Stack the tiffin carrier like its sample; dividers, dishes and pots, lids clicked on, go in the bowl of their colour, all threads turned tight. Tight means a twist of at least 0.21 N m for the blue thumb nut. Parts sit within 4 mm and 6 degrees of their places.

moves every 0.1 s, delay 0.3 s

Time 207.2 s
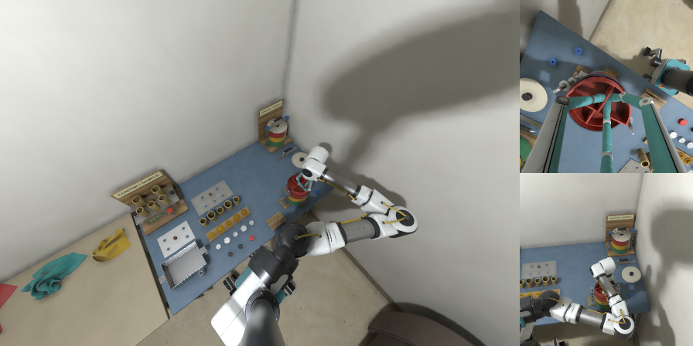C559 R563730365501600499422500438000t500492699i505503698m497503699e620658293 E454559

R499513499e500501501
R498511500e500502502
R498510501
hold
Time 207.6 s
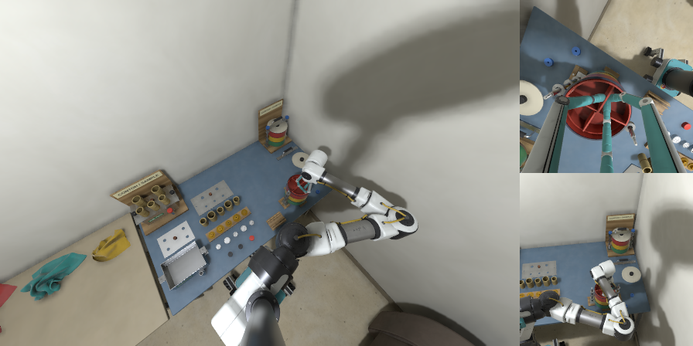C559 R564736364501600499422500438000t500492699i505503698m497503699e620658293 E454559

hold
hold
R499499499
hold
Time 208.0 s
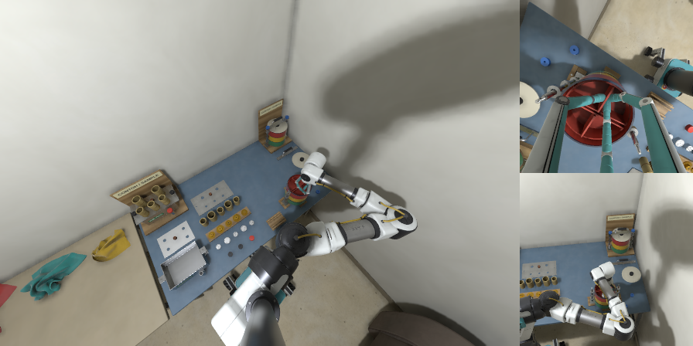C559 R563739364501600499422500438000t500492699i504503698m497503699e620658293 E454559

Rt500514495i483490492m516488491
Rt500505499i494496498m505496498
Rt500499500i501500500m499500500
Rt500499500i501500500m499500500
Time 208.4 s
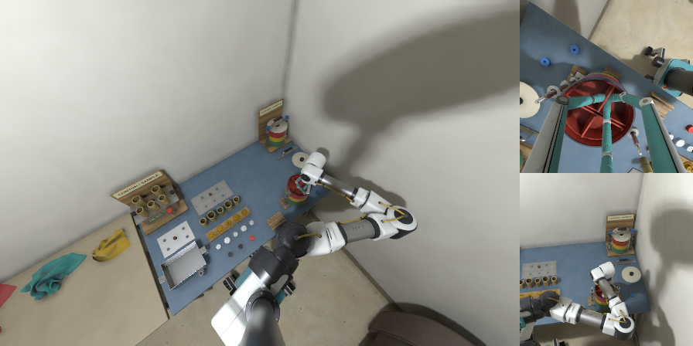C559 R563739365501600499422500438001t500491699i505504699m496504699e620658294 E454559

Rt500499500i502501500m499501500
Rt500498500m498501500
Rt500494500i505503500m494503500
Rt500494500i506503500m492504500
Rt500497500m494502500
hold
R499498499t500501500i501500501
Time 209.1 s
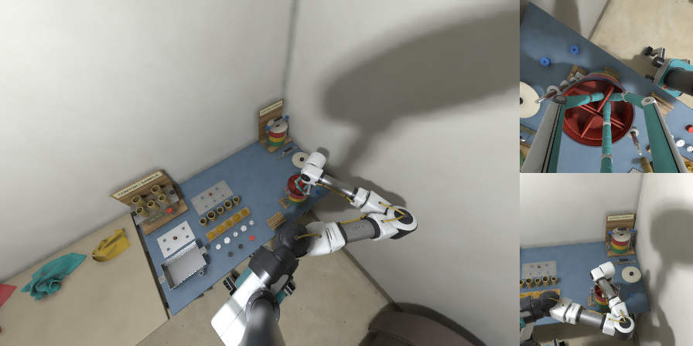C559 R563739364501600499422500438015t500484699i511507699m489507700e620658294 E454559

R499494499
R499488499i501500500
R499480500
R499476499
R499476499
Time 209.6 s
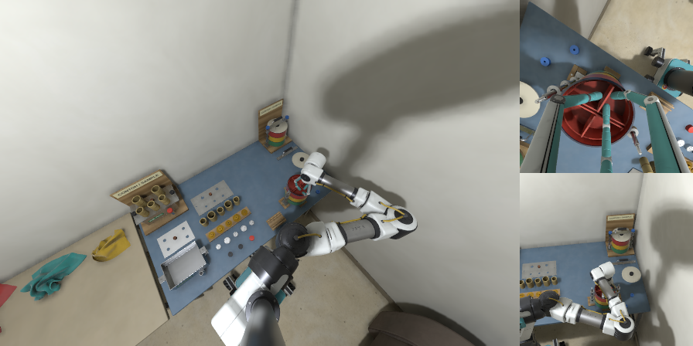C559 R563738364501600499422500438018t500484699i513508700m487508700e620658293 E454559

R499481499e501502499
R499488499
hold
hold
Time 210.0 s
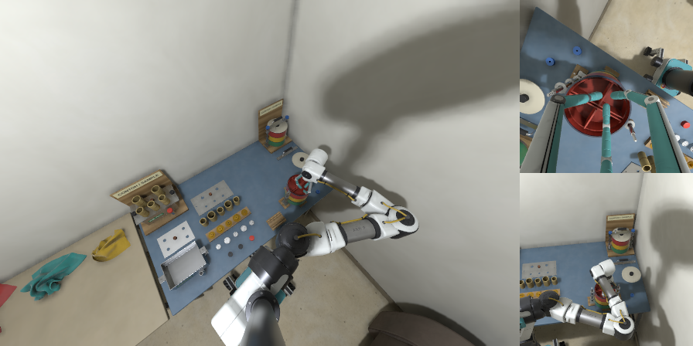C559 R563731364501600499422500438019t500484699i514508699m487508700e621657293 E454559

R499498500
hold
R498499501t500497500i503501500m497502500
R494499509t500491500i507504500m492505500
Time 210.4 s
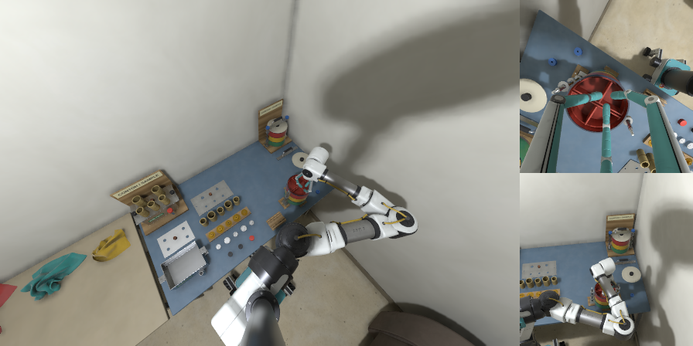C559 R563729365501600499422500438019t500484699i514508699m487508700e620658293 E454559

R489499520t500488500i510506500m489506500
R483499536t500491500i508505500e491500540
R478499549e486501552
R476499559e480500560
R478499564501500500500e477499559
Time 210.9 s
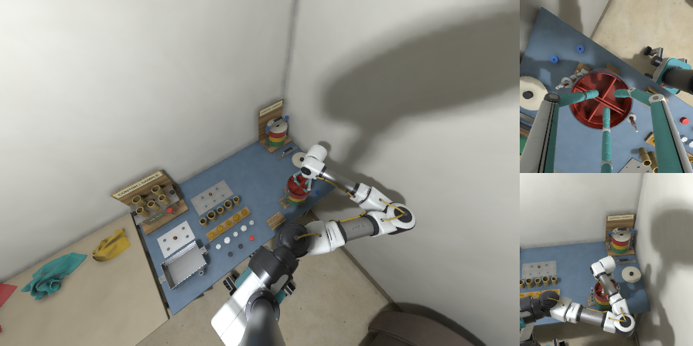C559 R561729371501600499422500438042t500472699i524514699m476514700e619657300 E454559

R485499566e474499556
R493499567
R502499567
R508502566
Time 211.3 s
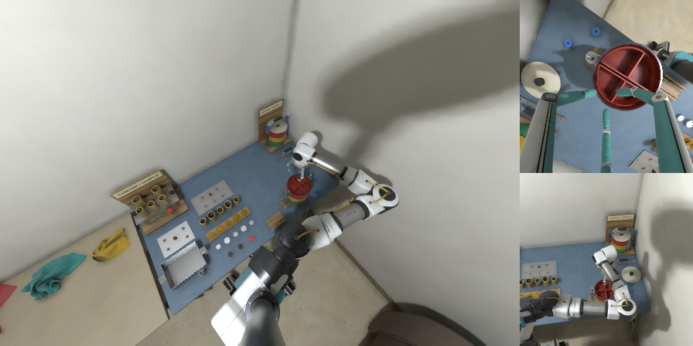C559 R554730391500600499422499438045t500471699i525515699m475514700e611658320 E454559

R515508563
R521517559
R527527552502500500500
R531536545
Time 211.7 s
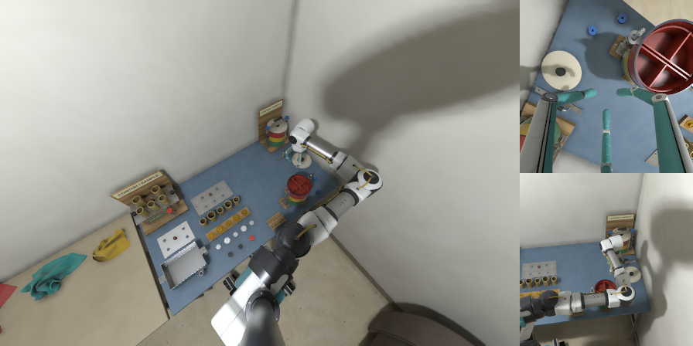C559 R555731414500600498422499438045t500471699i525515699m475514700e602657335 E454559

R534542538
R535546533
R534546530
R531544527
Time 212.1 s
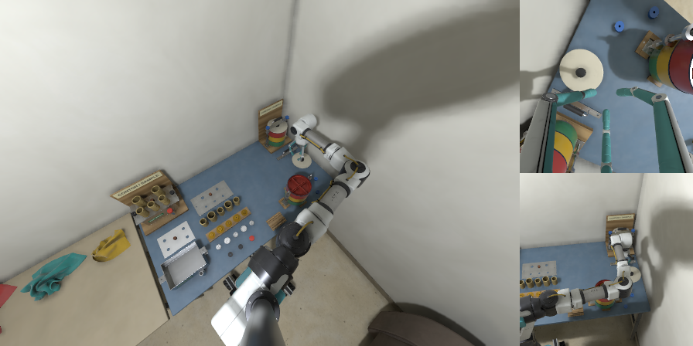C559 R565742431500600499422499438045t500471699i525515699m475514700e593656344 E454559

R525535522
R518524515
R510512508
R504504502501500500500
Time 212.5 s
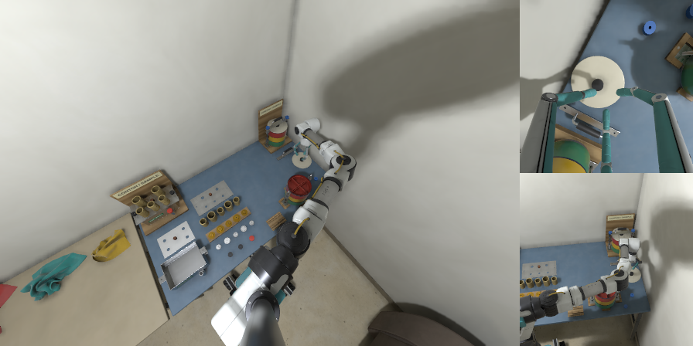C559 R576758442500600499422499438045t500471699i525515699m475514700e583659352 E454559

hold
R500498497
hold
hold
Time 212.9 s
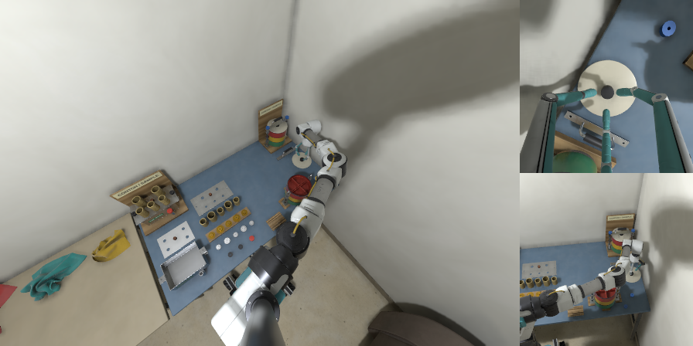C559 R579762444500600500422500438045t500471699i525515699m475514700e580660355 E454559

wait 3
R499504496
R499510495
R499517495
R500519496
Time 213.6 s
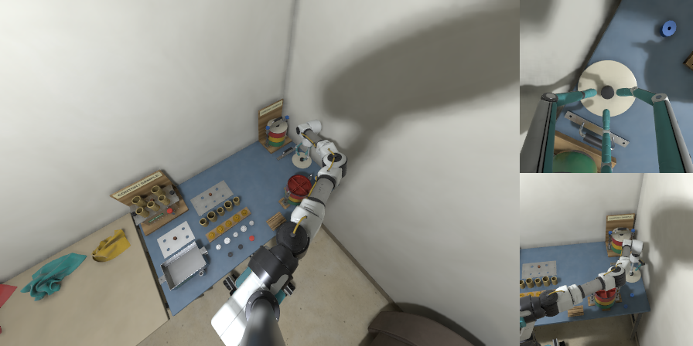C559 R579762444500600500422500438045t500471699i525515699m475514700e580660355 E454559

R500518496
R499515497
R500508497
hold
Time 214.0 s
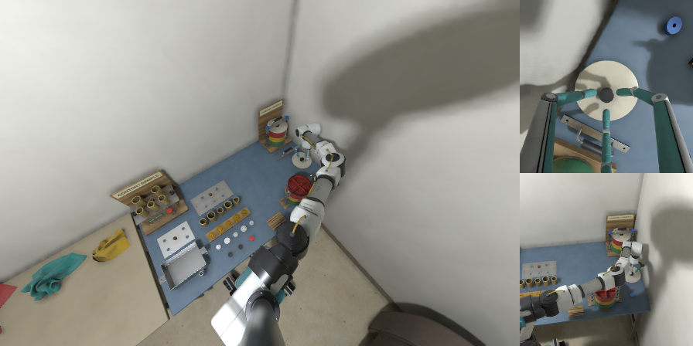C559 R578768444500600500422500438045t500471699i525515699m475514700e578662356 E454559

hold
hold
hold
hold
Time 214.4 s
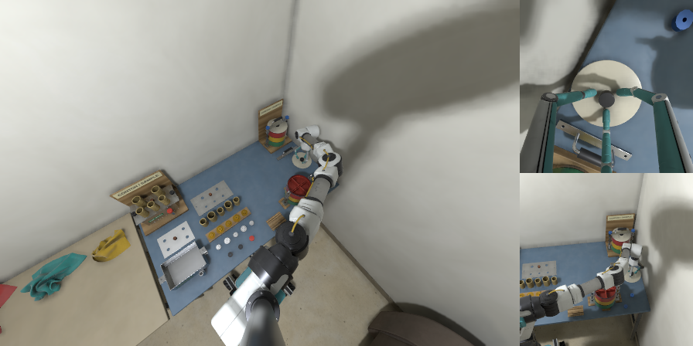C559 R579771444500600500422500438045t500471699i525515699m475514699e577663357 E454559

R500498495
hold
R500498495m500501500
hold
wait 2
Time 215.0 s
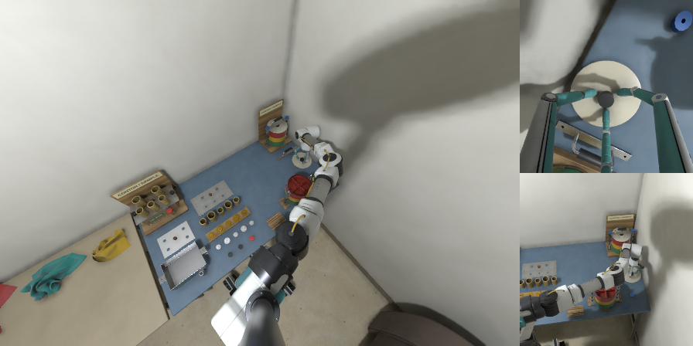C559 R579771443500600500422500438045t500471699i525515699m475514699e577662356 E454559

Rt500504500i497498500m504498500
Rt500505500i496498500
Rt500505500i496498500m504497500
Rt500505500i496498500m504497500
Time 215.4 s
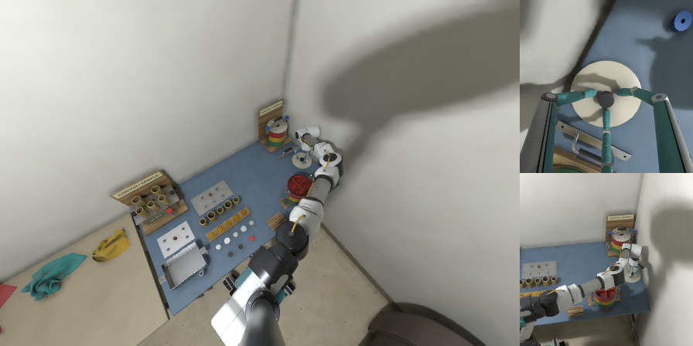C559 R579771443500600500422500438043t500472699i524514699m476514699e578662356 E454559

Rt500505500i496498500m504498500
Rt500505500i496498500m504498500
Rt500499500i496497500m504498500
Rt500503499i497497499m504498499
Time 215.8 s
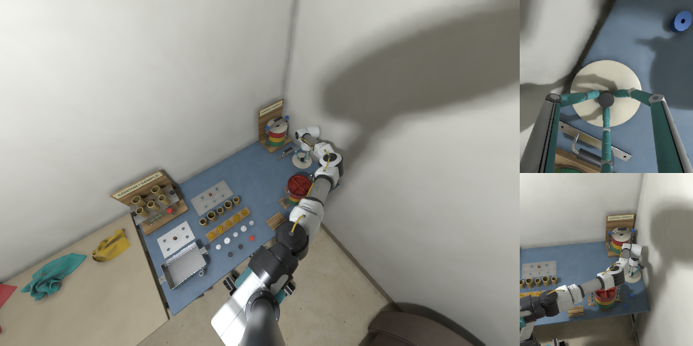C559 R579771443500600500422500438030t500479699i519511699m481511699e578662356 E454559

Rt500513496i485491495m515491495
Rt500523492i474486489m525486489
R499494497t500525490i470483486m530483486
R498486496t500524491i470482486
R494475495t500523492
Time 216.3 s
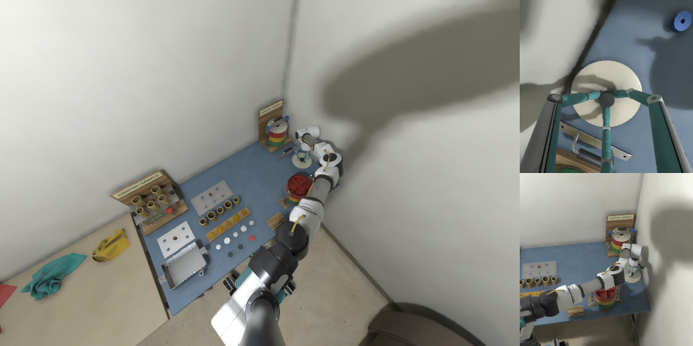C559 R579771443500600500422500438026t500481699i518510699m483510699e578662356 E454559

R486463490t500522492m529482486
R477453487
R471447483
R467444482
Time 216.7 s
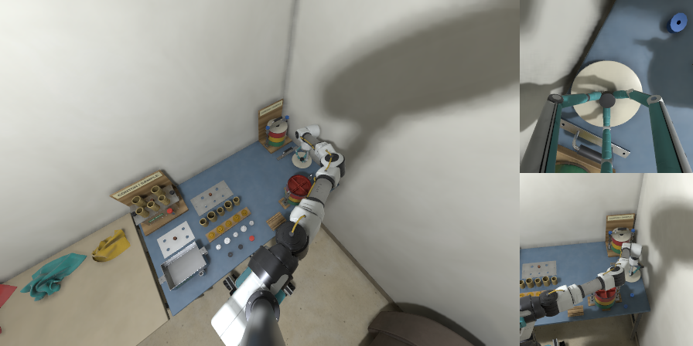C559 R578767442500600500422500438025t500483698i517511699m484510699e581660354 E454559

R466443482
R466443481
R466445478e508499492
R465450471
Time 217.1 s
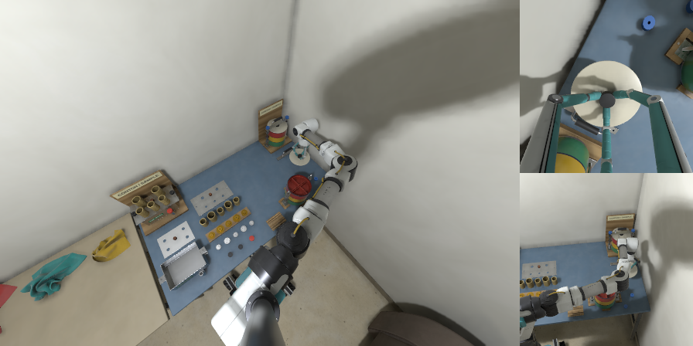C559 R568750438500600500422500438025t500483698i517511699m484510699e589657348 E454559

R465460461
R467472451
R471484443
R477492438
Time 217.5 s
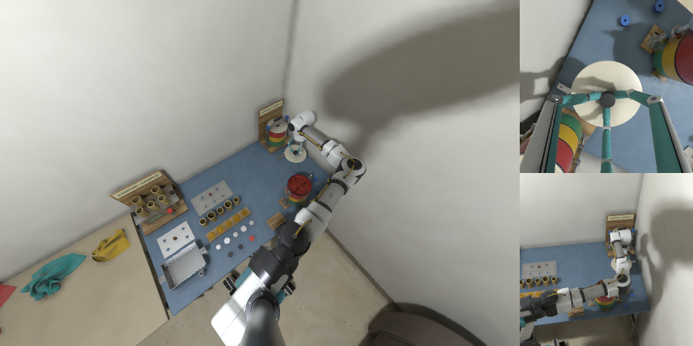C559 R556731430500600501422500438025t500483698i517511699m484510699e594655343 E454559

R485497434
R495499432t500521493i470481486m530483486
R505499432
R512498435
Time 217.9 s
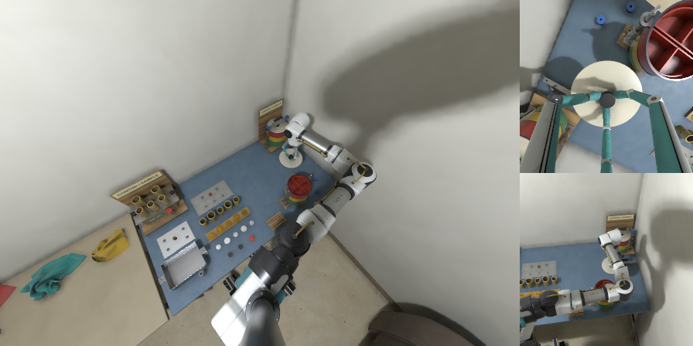C559 R547726411500600501422501438025t500483698i517511699m484510699e602654334 E454559

R517498440
R519499446e523528453
R522500453e520534454
R521501460
